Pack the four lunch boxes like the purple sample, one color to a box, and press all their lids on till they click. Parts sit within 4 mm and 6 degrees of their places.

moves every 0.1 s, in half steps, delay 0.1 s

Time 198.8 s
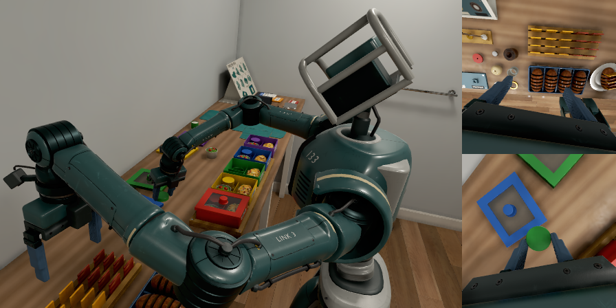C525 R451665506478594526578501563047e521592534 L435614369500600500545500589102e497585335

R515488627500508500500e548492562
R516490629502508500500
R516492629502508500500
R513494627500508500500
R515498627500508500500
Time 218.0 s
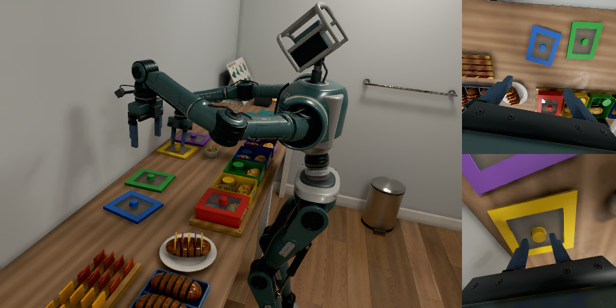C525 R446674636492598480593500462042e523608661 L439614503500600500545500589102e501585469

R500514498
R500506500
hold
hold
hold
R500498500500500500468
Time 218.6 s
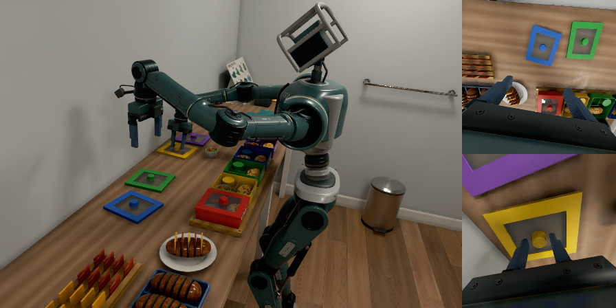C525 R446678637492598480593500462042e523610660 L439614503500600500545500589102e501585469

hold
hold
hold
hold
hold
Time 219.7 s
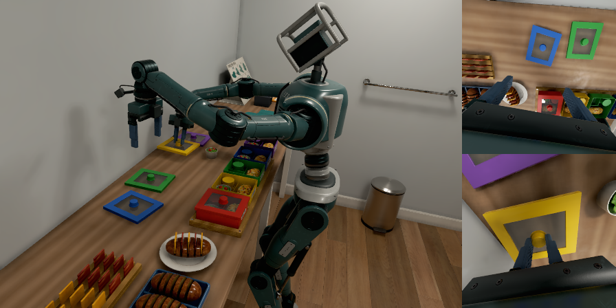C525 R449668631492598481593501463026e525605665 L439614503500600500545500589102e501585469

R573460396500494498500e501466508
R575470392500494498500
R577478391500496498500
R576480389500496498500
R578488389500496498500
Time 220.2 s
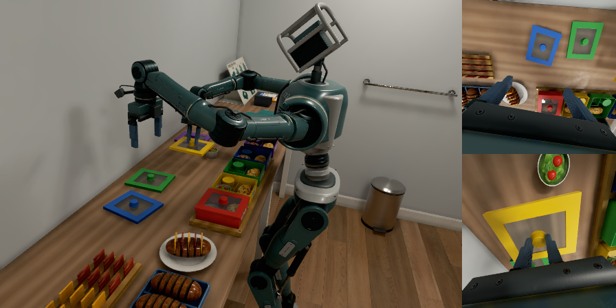C525 R468657604493598481594501467026e525597667 L439614503500600500545500589102e501585469

R578490389500494498500
R576494389
R576498389498496500500
R577502391498496500500
R577504391500494500500
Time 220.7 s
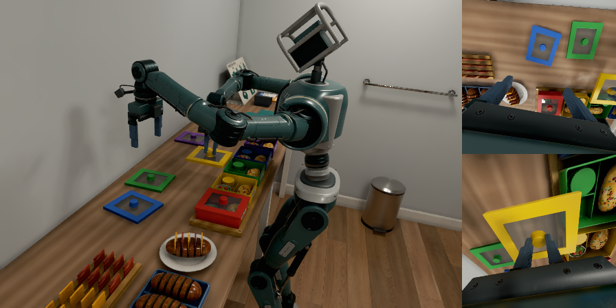C525 R487655577494598481596500470026e519594654 L439614503500600500545500589102e501585469

R570506400
R560508414500496500500
R545508435
R528506459
R515504479
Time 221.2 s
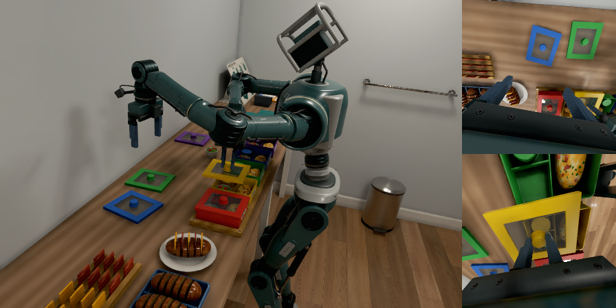C525 R506657549494598481597501475026e515594634 L439614503500600500545500589102e501585469

R507502491
hold
hold
hold
hold
R508502487
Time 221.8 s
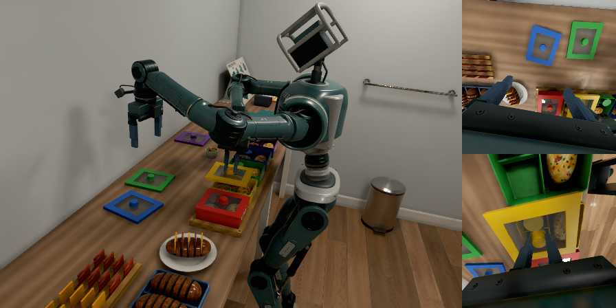C525 R508657546494598480597500474026e515595631 L439614503500600500545500589102e501585469

R518504475500502500500
R521508468
R518510471500502500500
R513512480
R508514489
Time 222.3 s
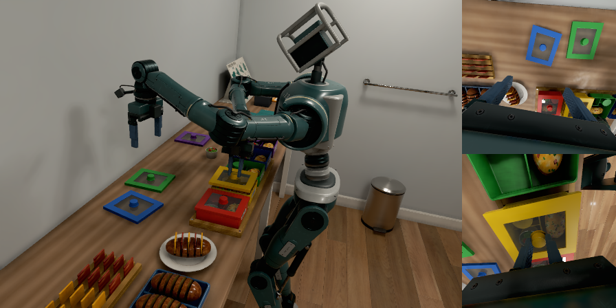C525 R512659540494598480596500473026e515596625 L439614503500600500545500589102e501585469

R505516495
R502514500
R500512500500502500500
R500510500
R500508500
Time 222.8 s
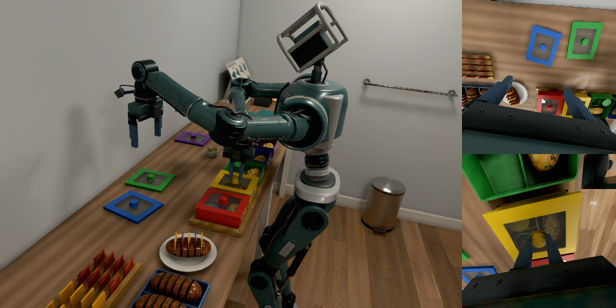C525 R513663539494598480596500472026e515597623 L439614503500600500545500589102e501585469

R500508500
R500510500
R500514500
R500518500
R500522500
R500524500
R500526500
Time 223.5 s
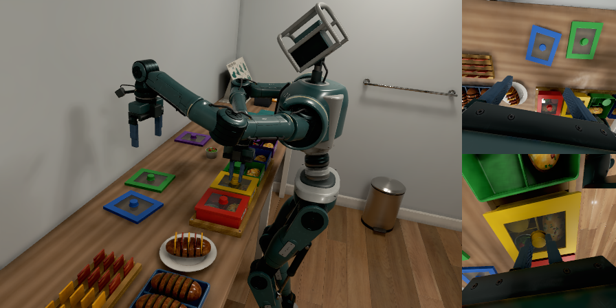C525 R513663539493598480596501472026e515598623 L439614504500600500545500589102e501585469

R500526500
R500524500
R500516500
R500506500
R500504500
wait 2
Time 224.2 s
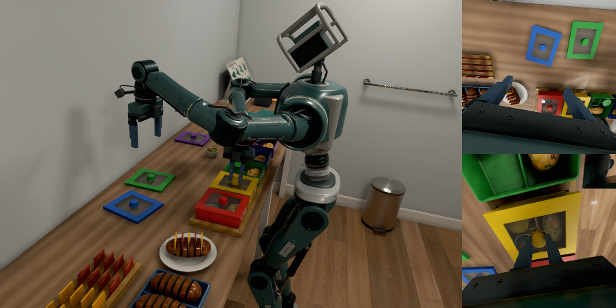C525 R513664539493598480596501472026e515598623 L439614503500600500545500589102e501585469

hold
R500500500500500500500
hold
hold
hold
R500500500500500500514
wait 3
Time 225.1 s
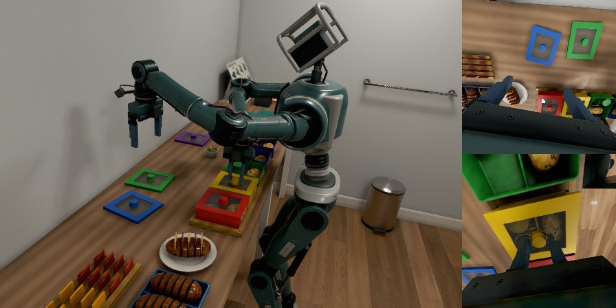C525 R513664539493598480596501472038e515598623 L439614503500600500545500589102e501585469

hold
R500486500500500498500 L494512503
R500468502 L487530506
R509460533 L479562511
R519462572504498499500 L475594512500502500500
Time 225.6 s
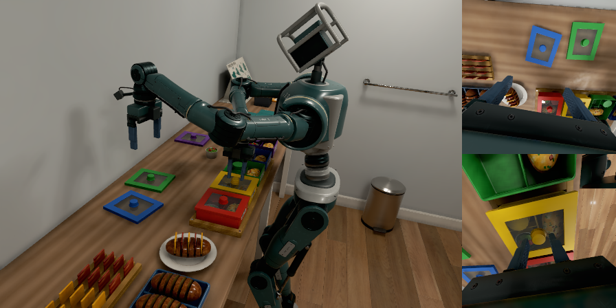C525 R513661539494598480596500472040e515596624 L438616504500600500545500589102e500586469

R528470607 L475618512
R535478626506500497500 L479628511500502500500
R537484636506500497500 L481628511
R537488640508500497500 L479626509
R539490640508500497500 L481614509500502502500
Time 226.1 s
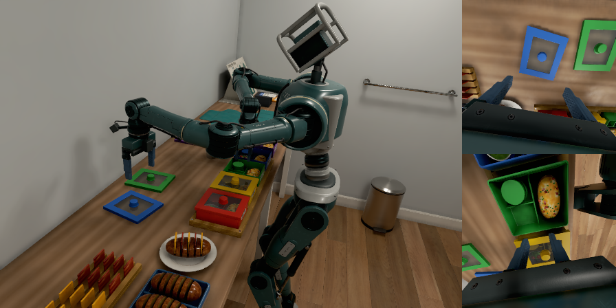C525 R520653566495598483596500473040e518590650 L432648507501600500546500589102e498596471

R539492638508500497500 L483596509
R533494639508500497500 L487564506
R528496641508500497500e608492623 L491540505
R511496642 L494518503
R497496642506500499500 L498506500
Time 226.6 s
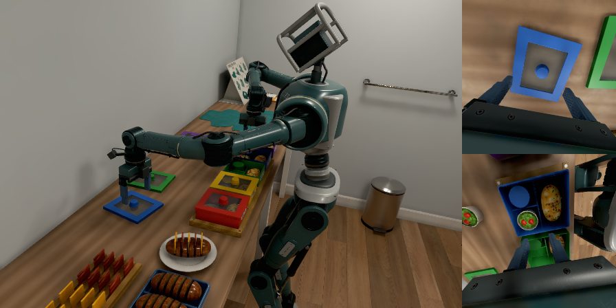C525 R530650604497599489596500473040e539588684 L428670509500600500547500588102e495605476

R500498644508500499500
R510500642508500497500 L500500500
R526502642506500497500
R539502638506500499500
R554504631508500499500
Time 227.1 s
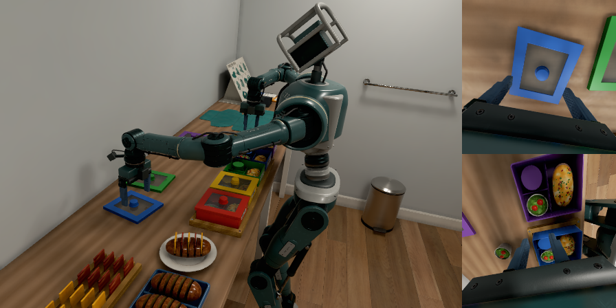C525 R532650638498600493596500472040e580592704 L428671509500600500547500588102e495605476

R568506625508500499500
R570508613506500497500
R563508594506500497500e616524464
R543508570506500499500
R521506545
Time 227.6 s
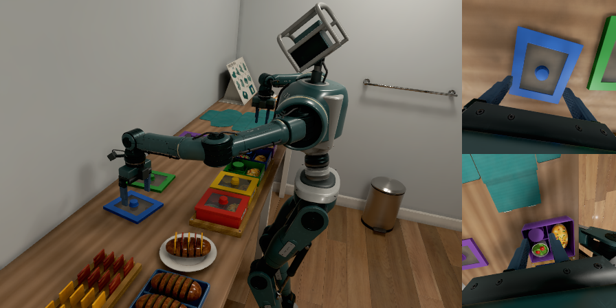C525 R550651672500600498596500472040e619598700 L428671509500600500547500588102e495605476

R508504525
R502502510502500498500
hold
hold
hold
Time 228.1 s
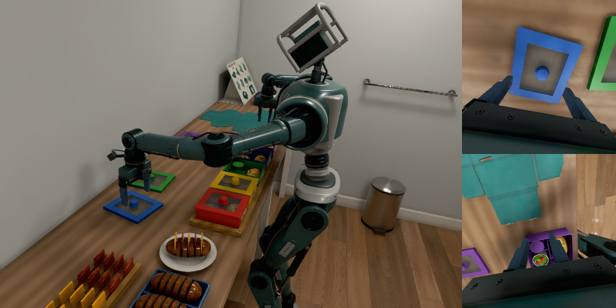C525 R552652679500600500596500472040e624600698 L428671509500600500547500588102e495605476

L496502503500500500460
L493504505500500500460
L491504507500500500460
L491504507500500500460
L491506507500500500460
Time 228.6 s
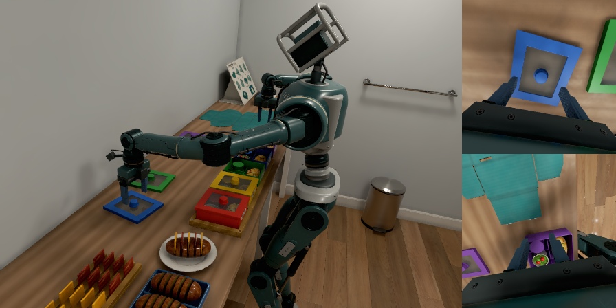C525 R552652679500600500596500472040e624600698 L426672510500600500547500588080e494605478

L493508505500500500467
L495508505
L495508505
L496510503
L498512500
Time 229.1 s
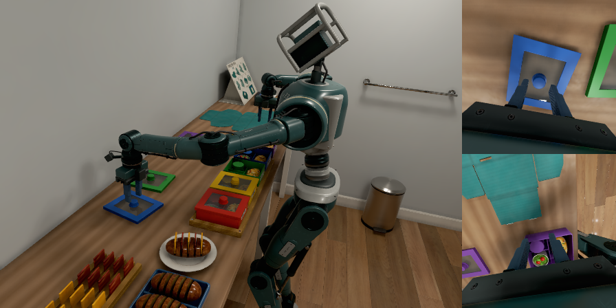C525 R552652679500600500596500472040e624600698 L425673511500600500547500588042e493606481

L500520498
L500526500
L500522500
L500514500
hold
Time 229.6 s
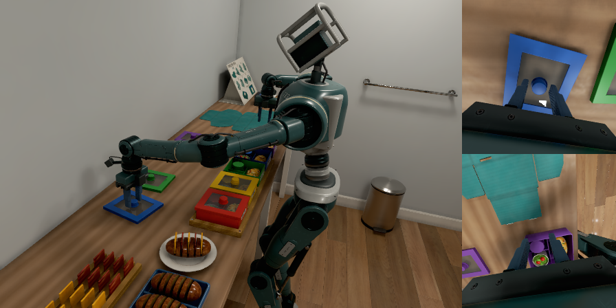C525 R552652679500600500596500472040e624600698 L424679511500600500547500588042e492609482

hold
hold
L500500500500500500468
hold
hold
hold
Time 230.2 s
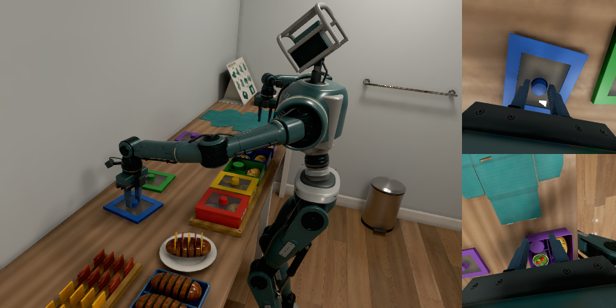C525 R552652679500600500596500472040e624600698 L424679511500600500547500588032e492609482

hold
hold
L502492502
L505476505
L523458519e505476481
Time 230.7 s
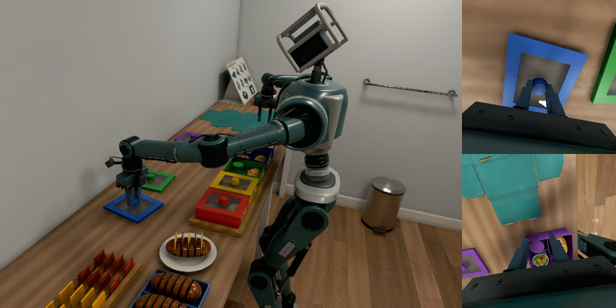C525 R552652679500600500596500472040e624600698 L425678512500600500547500588026e492609482

L555448540500496500500e515472465
L580448559500494500500e520474460
L591452569500494498500
L598460574502494498500
L601466576502494498500
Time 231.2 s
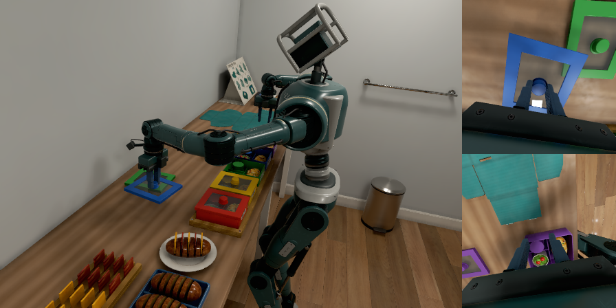C525 R552652679500600500596500472040e624600698 L443665525499600500544501590026e496603474

L603472575500494498500
L603474579500494500500
L603478579500494500500
L603480581500494498500
L603482581502492498500e472494545
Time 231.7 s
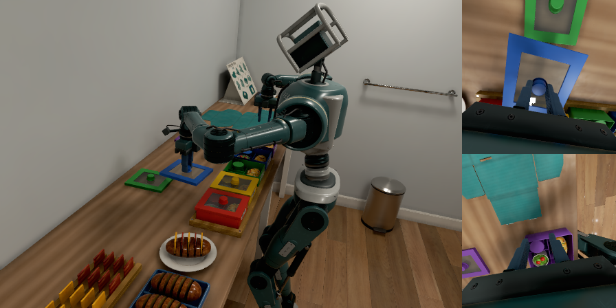C525 R552652679500600500596500472040e624600698 L471658546499600500538501592026e496601474

L603486581502492498500e469492551
L605488579500494498500
L605492579500494500500
L605494579502494500500
L605496579502494498500
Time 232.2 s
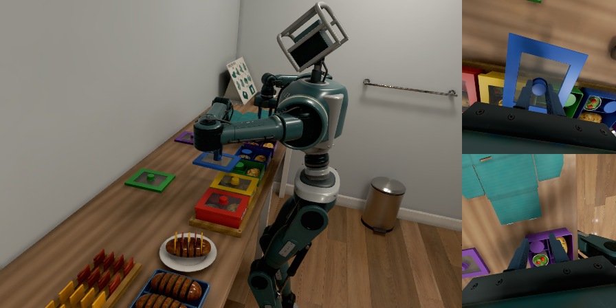C525 R552652679500600500596500472040e624599698 L499655567499600500533500595026e488600490

L603500579500494498500
L603506579500494500500e485506628
L594510573502494500500e498504622
L580512563502494498500
L560512546
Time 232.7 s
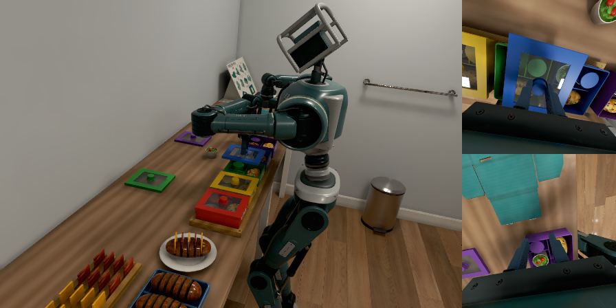C525 R552652679500600500596500472040e624600698 L526656587500600500528500596026e483602523

L539510528500498500500
L521506515500498500500
R500500500
hold
L500500500
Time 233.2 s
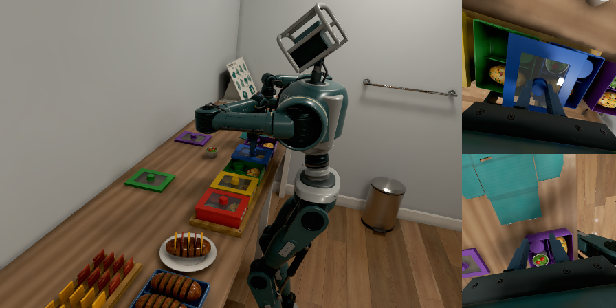C525 R552652679500600500596500472040e624600698 L533658593500600500526500597026e485604535

hold
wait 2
L504502528
L509506557500502500500
L510510567500504500500
L509514561
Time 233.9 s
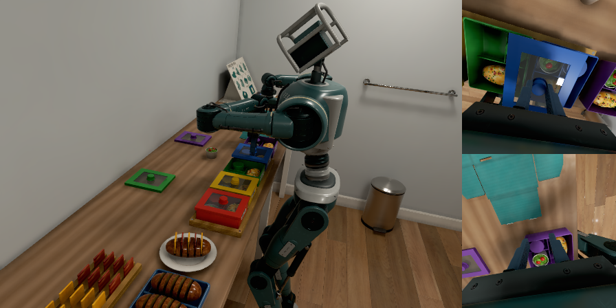C525 R552652679500600500596500472040e624600698 L534658597500600500526500597026e486604541

L506516542
L504518526
L502516512502502500500
L501516504
L500512500
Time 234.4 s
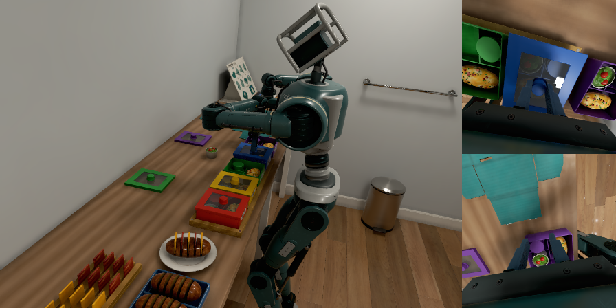C525 R552652679500600500596500472040e624600698 L536663609500600500528500596026e490606549

L500510500
L500508500
L500508500
L500512500
L500516500
